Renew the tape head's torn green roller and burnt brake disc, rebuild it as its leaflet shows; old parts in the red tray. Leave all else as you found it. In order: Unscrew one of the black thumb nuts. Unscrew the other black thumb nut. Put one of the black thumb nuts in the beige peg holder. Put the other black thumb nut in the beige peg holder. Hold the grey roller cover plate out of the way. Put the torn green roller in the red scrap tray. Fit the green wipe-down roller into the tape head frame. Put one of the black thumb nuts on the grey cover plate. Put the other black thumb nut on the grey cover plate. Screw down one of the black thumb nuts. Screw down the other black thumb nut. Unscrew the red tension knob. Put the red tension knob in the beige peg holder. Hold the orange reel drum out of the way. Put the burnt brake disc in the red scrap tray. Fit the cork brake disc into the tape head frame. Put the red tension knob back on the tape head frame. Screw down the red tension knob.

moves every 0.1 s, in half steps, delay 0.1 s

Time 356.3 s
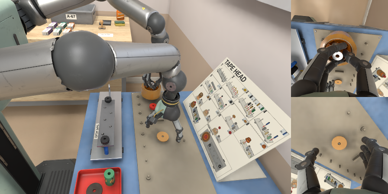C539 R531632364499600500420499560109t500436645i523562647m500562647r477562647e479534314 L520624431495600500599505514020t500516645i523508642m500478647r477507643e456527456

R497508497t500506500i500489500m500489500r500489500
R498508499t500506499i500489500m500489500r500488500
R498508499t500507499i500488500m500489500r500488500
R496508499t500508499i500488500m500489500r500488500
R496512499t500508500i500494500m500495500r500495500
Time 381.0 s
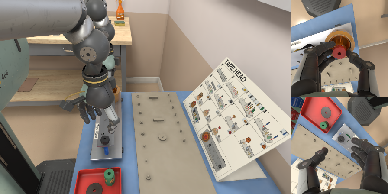C539 R478597338500600500420500560062t500460645i523539646m500539647r477539646e453505269 L468617418500600500535500594032t500526645i523480646m500475647r477481646e436513478

L494500501501618498500e498488490
L494500501501620498500i500500499m500508498
L496500499501620498500
L496500499503620500500e500486487
L494500501503620500500t500491498i500501500m500509498r500501500
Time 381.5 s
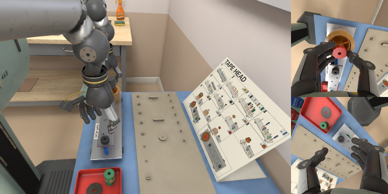C539 R478597337500600500420500560062t500460645i523539646m500539647r477539646e453505269 L467617418500600500600500509032t500526645i523481645m500476647r477481645e436510476

L496500502501618498500t500489497r500502500e498486490
L496500502500620500500i500502500
L496500502500620500500e504506501
L496500502501618498500t500491497
L496500502501620498500t500492498i500499500m500508498r500499500
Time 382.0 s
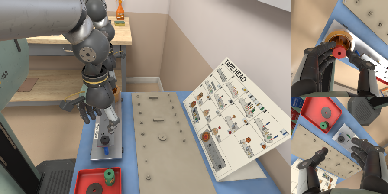C539 R478597337500600500420500560062t500460645i523539646m500539647r477539646e453505269 L467617418500600500552500415032t500525645i523482645m500476647r477483645e435508474

L496500502501620498500t500493498m500507498
L497500500501620498500t500494498i500498500r500498500e502506501
L497500500500620500500
L497500500500620500500m500509498
L497500500501618498500t500492498i500501500m500511497r500501500
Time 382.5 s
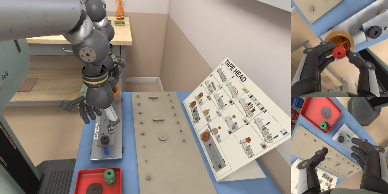C539 R478597337500600500420500560062t500460645i523539646m500539647r477539646e453505269 L467617418500600500446500416032t500525645i523481645m500475647r477481645e435508474

L497500500501610498500t500490497i500502500r500502500
L497500500500570500500
Lm500512497
L499498502500504500500t500492498m500510498
hold
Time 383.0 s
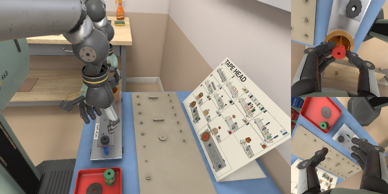C539 R478597337500600500420500560062t500460645i523539646m500539647r477539646e453505269 L467617418500600500406500465032t500524645i523482645m500474647r477483645e435506473

Lt500494499i500499500r500499500
Lt500496499m500507498
L499500502500498500500t500498500m500502500
L499500502500488500500t500500499m500499500
L499500502498448499500
L499500502497404500500t500501500i500499500m500499500r500499500
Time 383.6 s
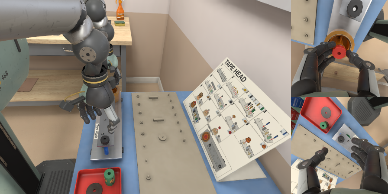C539 R478597337500600500420500560062t500460645i523539646m500539647r477539646e453505269 L467617419500600501408500462034t500525645i523482645m500474647r477482645e435506473

L498498499499384502500t500501500m500499500e506514508
L500498500499380502500t500503500i500497500m500497500r500497500
L500498497500382500500t500504500i500492501m500496500r500492501e506512505
L498498499500382500500t500504500i500492501m500498500r500492501
L497500500500382500500i500493501r500493501e507512503
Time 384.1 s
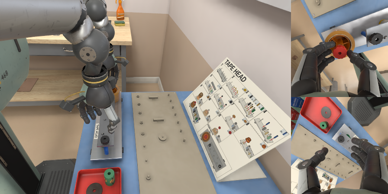C539 R478597337500600500420500560062t500460645i523539646m500539647r477539646e453505269 L467617419500600500484500401040t500529645i523479646m500471647r477479645e435510476

L497500500499380502500t500501500m500501500
L497498500499380502500m500501499e505512504
L497498500499382502500t500499500
L498498499500382500500r500499500
L498500499500380500500e506512502
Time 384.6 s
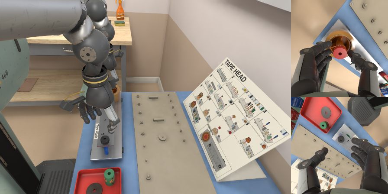C539 R478597337500600500420500560062t500460645i523539646m500539647r477539646e453505269 L467617419500600500581500441042t500531645i523472646m500471647r477472646e436514478

L497500500499382502500
L497498500499380502500e503508503
L497498500499382502500
L498498499500380500500
L497500500500380500500e506514502
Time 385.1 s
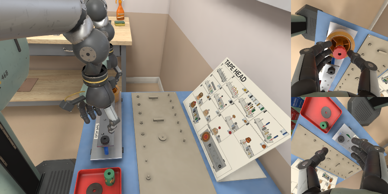C539 R478597337500600500420500560062t500460645i523539646m500539647r477539646e453505269 L467617419500600500588500547041t500530645i523472646m500471646r477472646e437517480

L500498500499380502500
L499498502499380502500e503510503
L497498500499380502500
L497498500499382502500
L497500500499382502500e503504500
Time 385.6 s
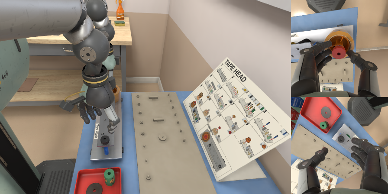C539 R478597337500600500420500560062t500460645i523539646m500539647r477539646e453505269 L467617419500600500496500600041t500530645i523472646m500471646r477472646e438520481

L498500499500380500500e499484492
L498498499500380500500
L498498499499380502500e503504500
L497498500499388502500
L497498500500430500500
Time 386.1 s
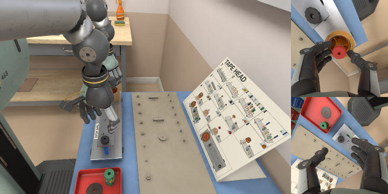C539 R478597337500600500420500560062t500460645i523539646m500539647r477539646e453505269 L467617418500600500409500541041t500530645i523472646m500471646r477472646e438520481

L497500500500476500500
hold
hold
L498496499t500498500i500502500m500501500r500501500
L498496499500504500500t500495500i500505500m500504500r500505500
